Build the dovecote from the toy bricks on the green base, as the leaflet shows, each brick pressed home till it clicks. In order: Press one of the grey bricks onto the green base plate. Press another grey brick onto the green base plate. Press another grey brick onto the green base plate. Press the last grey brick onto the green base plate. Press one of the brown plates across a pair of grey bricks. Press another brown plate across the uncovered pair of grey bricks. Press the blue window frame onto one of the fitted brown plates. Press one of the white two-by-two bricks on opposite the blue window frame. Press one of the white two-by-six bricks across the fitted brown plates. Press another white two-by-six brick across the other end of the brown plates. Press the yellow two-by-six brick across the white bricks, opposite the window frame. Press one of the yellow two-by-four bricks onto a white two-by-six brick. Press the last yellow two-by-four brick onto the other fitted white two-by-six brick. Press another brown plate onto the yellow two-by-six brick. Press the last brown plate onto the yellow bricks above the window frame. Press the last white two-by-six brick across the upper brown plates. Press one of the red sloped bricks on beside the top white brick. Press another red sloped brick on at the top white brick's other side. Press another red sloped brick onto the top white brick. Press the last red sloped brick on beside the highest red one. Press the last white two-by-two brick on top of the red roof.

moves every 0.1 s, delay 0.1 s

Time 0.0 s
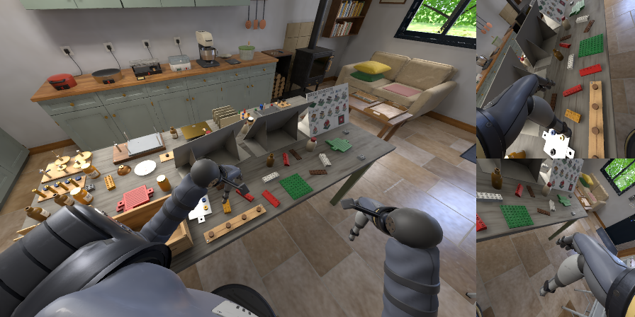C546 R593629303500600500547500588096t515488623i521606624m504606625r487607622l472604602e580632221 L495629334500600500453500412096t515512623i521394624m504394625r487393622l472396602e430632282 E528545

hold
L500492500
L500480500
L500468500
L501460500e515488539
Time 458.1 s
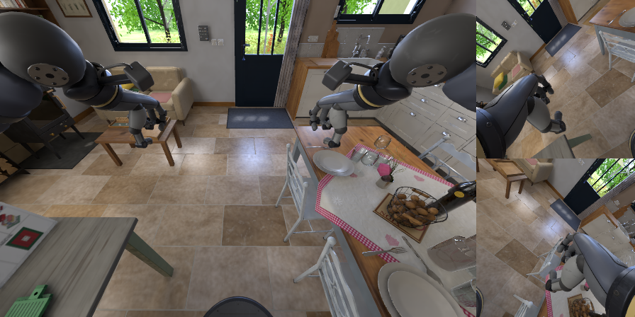C544 R551561330500600500486500599026t516518607i516576607m507543574r490540566l479539559e626533276 L449561329500600500487500401026t516482607i516424608m506456574r490460566l479461559e377546283 E500543

B575500502
B574500502
B573500501
B571500501
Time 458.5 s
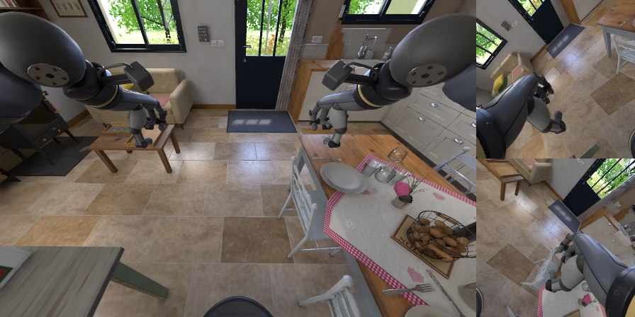C544 R551561330500600500486500599026t516518607i516576607m507543574r490540566l479539559e626533272 L449561329500600500487500401026t516482607i516424608m506456574r490460566l479461559e377546279 E500543

B569500501
B567500501
B564500501
B561500501
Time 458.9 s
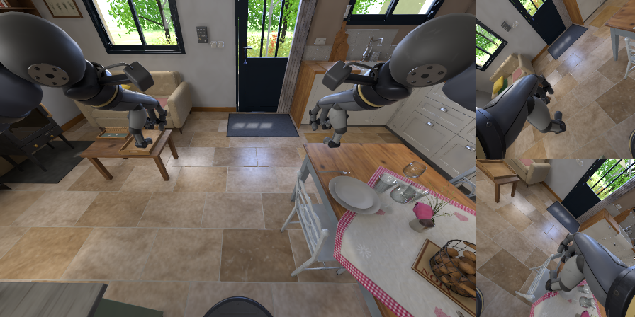C544 R551561330500600500486500599026t516518607i516576607m507543574r490540566l479539559e626533272 L449561329500600500487500401026t516482607i516424608m506456574r490460566l479461559e377546279 E500543

B558500501
B554500501
B550500501
B546500501
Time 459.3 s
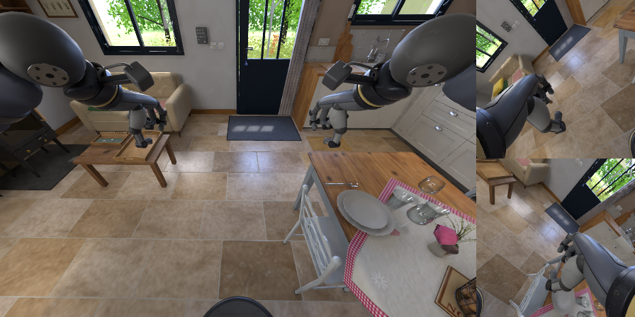C544 R551561330500600500486500599026t516518607i516576607m507543574r490540566l479539559e626533274 L449561329500600500487500401026t516482607i516424608m506456574r490460566l479461559e377546281 E500543

B542500500
B537500500
B532500500
B527500501
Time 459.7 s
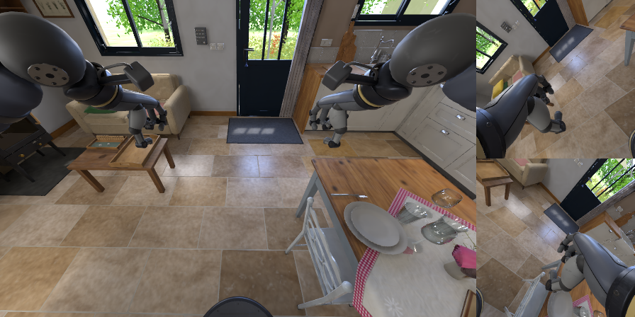C544 R551561330500600500486500599026t516518607i516576607m507543574r490540566l479539559e626533272 L449561329500600500487500401026t516482607i516424608m506456574r490460566l479461559e377546279 E500543

B522500500
B516500500
B511500500
B506500501
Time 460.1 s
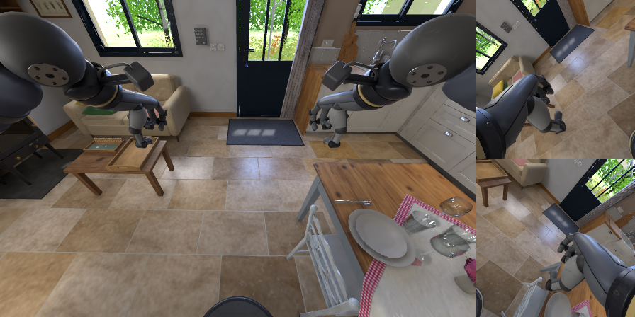C544 R551561330500600500486500599026t516518607i516576607m507543574r490540566l479539559e626533272 L449561329500600500487500401026t516482607i516424608m506456574r490460566l479461559e377546279 E500543

B503500502
B505500506
B510500513
B516500521
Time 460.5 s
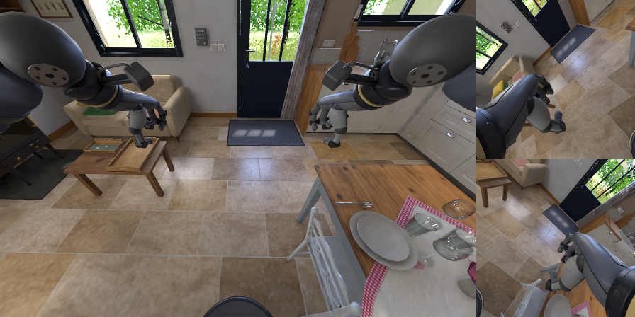C543 R551560330500600500486500599026t516518607i516576607m507543574r490540566l479539559e625533275 L449560330500600500487500401026t516482607i516424608m506456574r490460566l479461559e377546280 E500543

B522500528
R498501504 L498502503 B528501535
B533501541
B538501546
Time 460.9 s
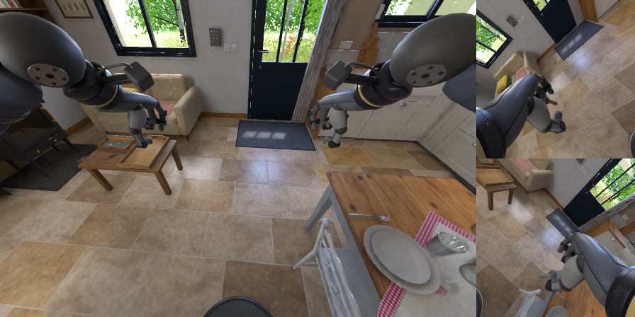C544 R551561330500600500486500599026t516518607i516576607m507543574r490540566l479539559e625533272 L449561329499600500487500401026t516482607i516424608m506456574r490460566l479461559e377546279 E500543

B543502551
L499500501 B548502559
B552503563
R498501502 B555503567
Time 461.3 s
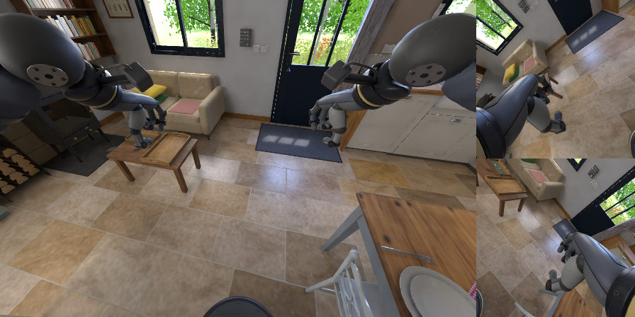C543 R551561331500600500486500599026t516518607i516576607m507543574r490540566l479539559e624533279 L449560329499600500487500401026t516482607i516424608m506456574r490460566l479461559e375546279 E500543

B558504571
B561504575
R498499500 B564505578
B567505580
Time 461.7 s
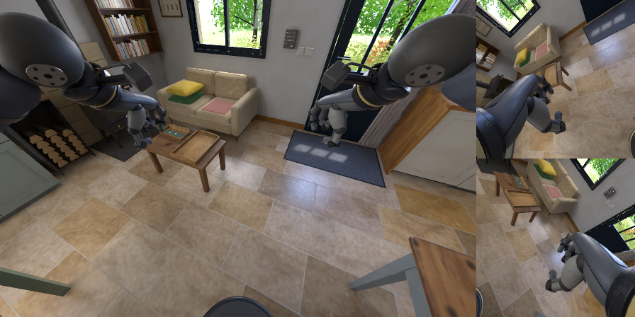C544 R551561331500600500486500599026t516518607i516576607m507543574r490540566l479539559e625533273 L449561329499600500487500401026t516482607i516424608m506456574r490460566l479461559e376546279 E500543

B568505582
B569506583
B570506585
B571506584
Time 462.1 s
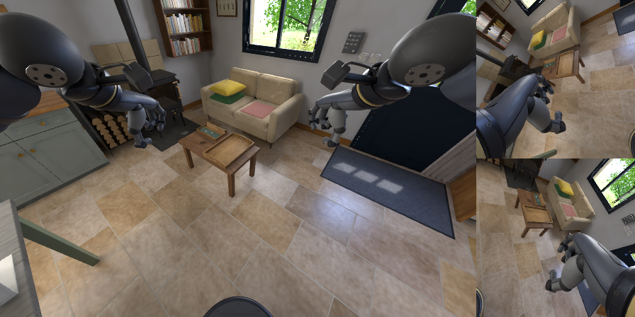C544 R551561331500600500486500599026t516518607i516576607m507543574r490540566l479539559e625533272 L449561329499600500487500401026t516482607i516424608m506456574r490460566l479461559e376546279 E500543

B570506583
B569506583
B568506582
B567505579
